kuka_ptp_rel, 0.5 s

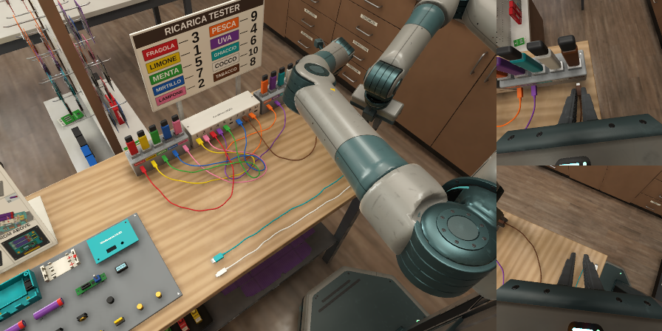R joints 98 20 -108 128 -94 96 1, 452 -137 140, 11 -37 -92, -96 -29 -1, 19. L joints 85 -10 -108 56 -109 65 -104, 753 -146 48, 40 1 -92, 2 -100 -1, 11. Torso joints 799. Base. Camera 83 579 876, 49 -34 -80, -56 -83 1

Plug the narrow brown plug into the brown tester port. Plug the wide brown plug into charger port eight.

R: PTP_REL {A1 -0.03, A2 -0.20, A3 0.06, A4 -0.08, A5 0.06, A6 0.02, A7 0.11}
L: PTP_REL {A1 0.09, A2 0.13, A3 0.05, A4 0.04, A5 0.08, A6 0.02, A7 -0.14}
L: GRIP(0.2)
